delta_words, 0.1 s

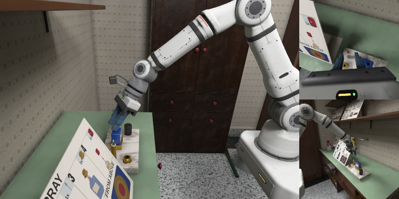R -115 388 633, -49 84 -23, -44 -1 90, 34. Camera 573, 2 41 91, 100 -4 0

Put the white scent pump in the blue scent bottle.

R left 6 down 8 near 6 ccw 1
